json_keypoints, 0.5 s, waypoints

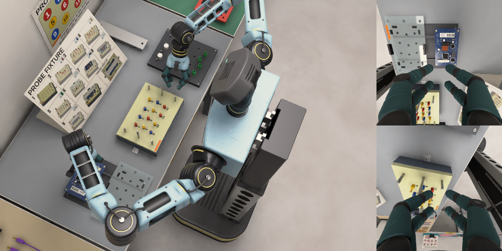R 324 -133 146, -9 45 -89, -98 -21 -1, 22, tips 18 -19 131, 19 19 131, -19 19 131, -19 -19 131. L 461 299 179, 0 0 -100, 100 -2 0, 22, tips 19 19 131, 19 -19 131, -19 -19 131, -19 19 131. Base. Camera 11 568 1672, 12 -34 -93, -91 -42 4
{"right": {"points": [335.3, -186.9, 252.3, 345.2, -128.4, 145.9, 303.8, -137.5, 145.5], "thumb": [18.2, -19.1, 130.8], "index": [18.6, 19.5, 131.2], "middle": [-18.6, 19.3, 131.0], "ring": [-18.6, -19.2, 130.7]}, "left": {"points": [460.8, 299.1, 298.9, 481.8, 298.7, 178.9, 439.9, 299.3, 178.9], "thumb": [18.6, 19.3, 131.4], "index": [18.6, -18.8, 131.2], "middle": [-18.6, -18.8, 131.2], "ring": [-18.6, 18.7, 131.2]}, "base": [0.0, 0.0, 0.000]}

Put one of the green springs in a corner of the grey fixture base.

{"right": {"points": [315.7, -292.9, 198.9, 315.5, -237.7, 90.2, 276.2, -254.6, 90.1], "thumb": [18.2, -19.9, 130.5], "index": [18.6, 19.4, 131.2], "middle": [-18.6, 19.1, 130.9], "ring": [-18.6, -19.2, 130.5]}, "left": {"points": [461.2, 299.5, 298.6, 482.2, 299.2, 178.6, 440.3, 300.2, 178.6], "thumb": [18.6, 19.3, 131.6], "index": [18.6, -19.1, 131.3], "middle": [-18.6, -19.1, 131.3], "ring": [-18.6, 19.1, 131.3]}, "base": [0.1, -0.3, 0.000]}
